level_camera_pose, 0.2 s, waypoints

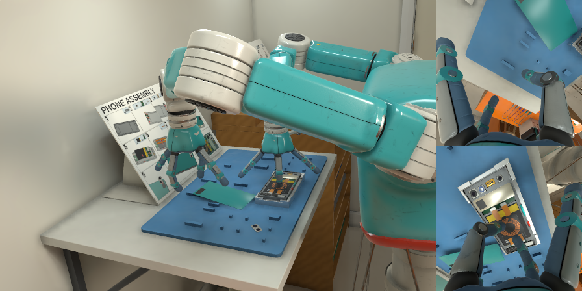R 119 426 918, 1 100 0, -9 0 -100, 21, tips 0 -18 123, 96 0 108, 0 17 123, -96 0 109. L -94 354 787, 0 100 -1, 59 1 81, 59, tips 0 36 123, 96 0 108, 0 -37 124, -96 0 109. Base. Camera 480, -3 33 94, 100 9 0
R530607479501600500491500400021t500500500i500500500m500500500r500500500 L476589447500600499559501581059t500500500i500500500m500500500r500500500 B500500500

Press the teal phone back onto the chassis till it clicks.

R530607479501600500491500400022 L476589447500600499559501581060t500502500
